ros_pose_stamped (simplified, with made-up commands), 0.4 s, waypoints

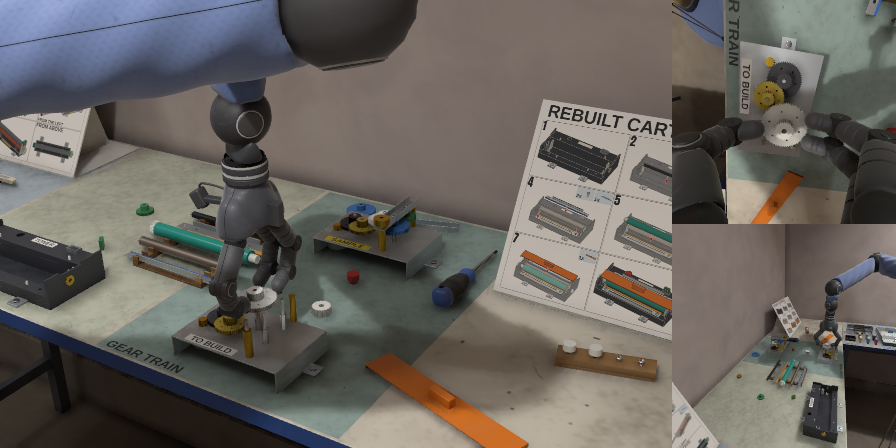R 592 -249 81, 0 0 -100, 91 42 0, 45, tips 0 -35 159, 15 33 160, -15 32 160. Base. Camera 30 -1209 727, 53 73 -44, 80 -60 -4
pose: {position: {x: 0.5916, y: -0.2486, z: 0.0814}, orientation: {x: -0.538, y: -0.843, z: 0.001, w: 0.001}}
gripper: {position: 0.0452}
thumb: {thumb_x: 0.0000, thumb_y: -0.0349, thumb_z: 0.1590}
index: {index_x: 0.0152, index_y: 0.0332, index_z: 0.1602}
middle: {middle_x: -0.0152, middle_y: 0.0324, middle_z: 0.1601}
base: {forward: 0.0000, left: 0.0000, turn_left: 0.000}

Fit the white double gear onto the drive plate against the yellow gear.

pose: {position: {x: 0.5898, y: -0.2510, z: 0.0738}, orientation: {x: -0.538, y: -0.843, z: 0.001, w: 0.001}}
gripper: {position: 0.0313}
thumb: {thumb_x: 0.0000, thumb_y: -0.0278, thumb_z: 0.1566}
index: {index_x: 0.0152, index_y: 0.0264, index_z: 0.1581}
middle: {middle_x: -0.0152, middle_y: 0.0246, middle_z: 0.1572}
base: {forward: 0.0006, left: -0.0002, turn_left: 0.001}
